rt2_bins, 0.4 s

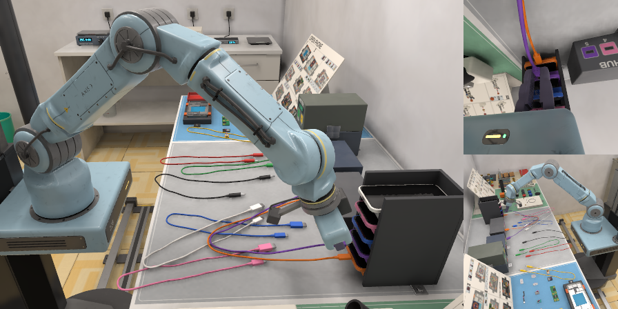R 677 -271 78, 42 0 -91, 0 100 0, 10. Base. Camera 461 -761 532, 4 87 -48, 100 -4 0

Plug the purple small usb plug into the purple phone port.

0 138 127 128 128 128 128 254 128 128 128
